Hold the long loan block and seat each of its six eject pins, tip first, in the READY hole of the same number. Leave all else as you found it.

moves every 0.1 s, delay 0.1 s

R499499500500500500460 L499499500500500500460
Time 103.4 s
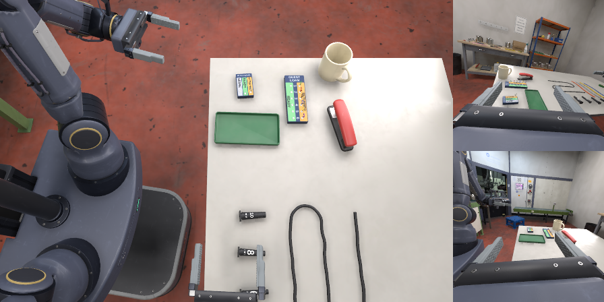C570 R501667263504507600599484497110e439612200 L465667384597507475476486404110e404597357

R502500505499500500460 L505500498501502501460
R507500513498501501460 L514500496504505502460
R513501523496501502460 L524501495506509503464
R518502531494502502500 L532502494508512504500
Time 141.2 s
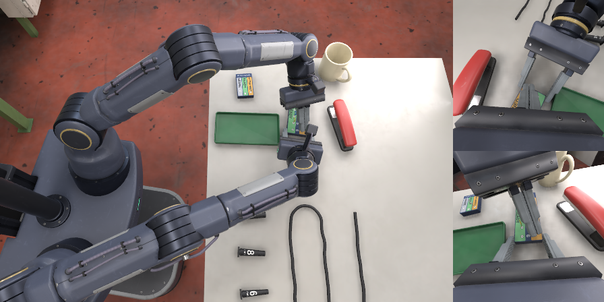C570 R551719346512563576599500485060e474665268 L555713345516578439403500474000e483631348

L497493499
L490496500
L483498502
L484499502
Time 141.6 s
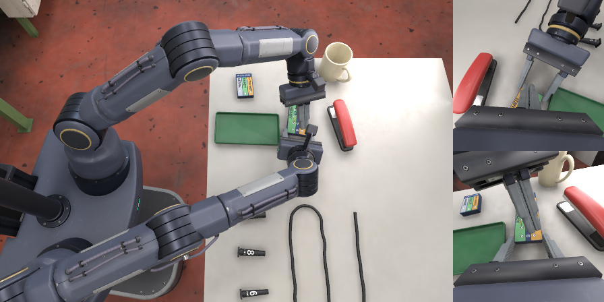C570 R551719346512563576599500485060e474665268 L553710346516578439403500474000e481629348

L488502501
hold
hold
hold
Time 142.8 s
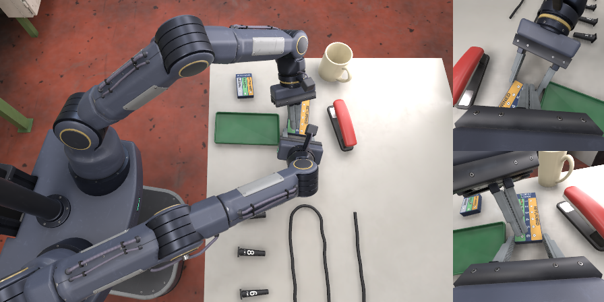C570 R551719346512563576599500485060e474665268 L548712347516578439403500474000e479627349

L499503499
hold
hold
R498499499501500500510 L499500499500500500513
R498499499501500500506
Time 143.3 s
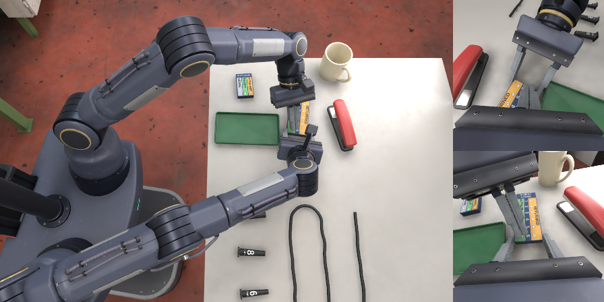C570 R551719346512563577599500485060e474665268 L548714346516577439403500474000e480627349

hold
L499499499
hold
hold
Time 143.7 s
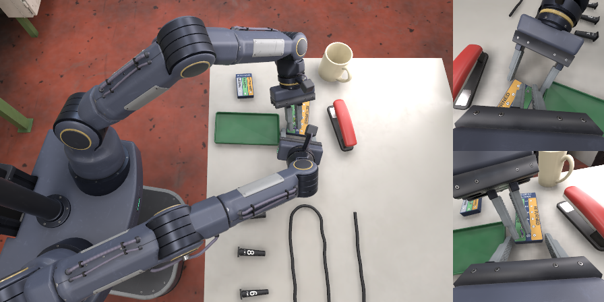C570 R551719346512563577599500485066e474665268 L548714347516577439403500474013e480628349

R498493499 L499493500
R498484499 L499482501
R496474498 L500471507
R493466497 L501464516
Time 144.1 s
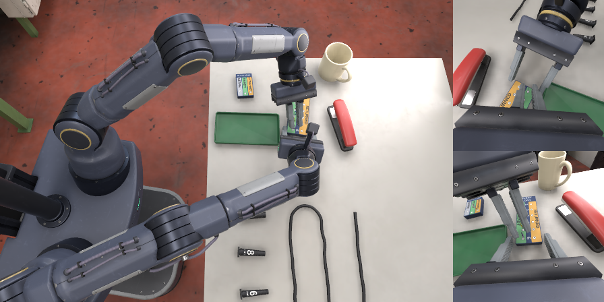C570 R551715346512563577599500485066e474663268 L548709347516577439403500474013e479626349

R491463496 L503465524e498501508
R488466495e490468499 L504472529
R487473494 L504482528
R487481495 L502489523
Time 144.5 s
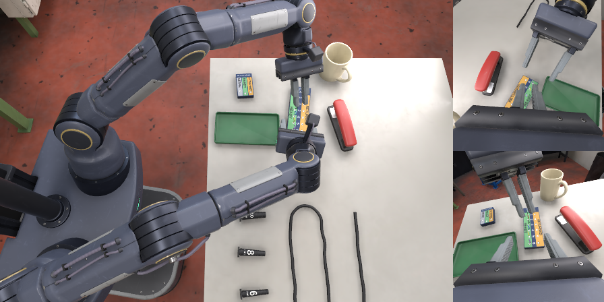C570 R547700344512563577599500485066e470649267 L550696358516578439403500474013e477625353

R490490496 L501495513
R495495497 L500498505
hold
hold
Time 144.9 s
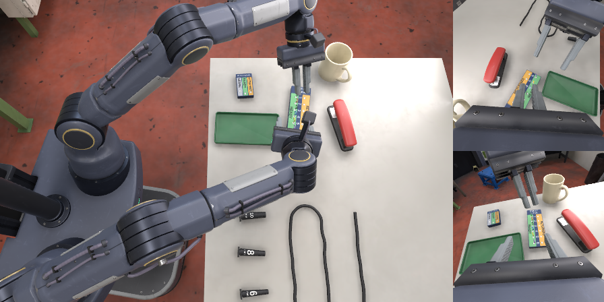C570 R544697343512563577599500485066e467641265 L551694364516577439403500474013e478628357

hold
L499498499
hold
hold
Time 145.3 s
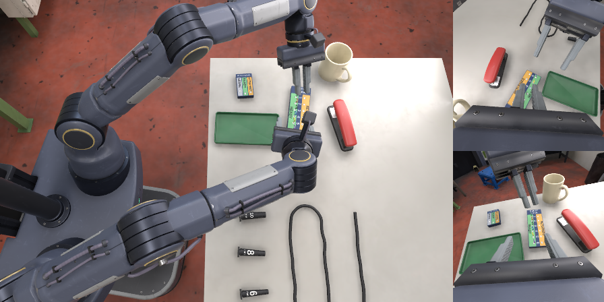C570 R544697343512563577599500485066e468641265 L551694364516577439403500474013e478628357

hold
hold
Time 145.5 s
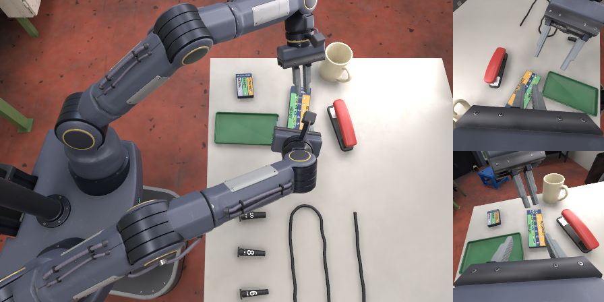C570 R544697343512563577599500485066e468641265 L551694364516577439403500474013e478628357

hold
hold
hold
hold
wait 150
done
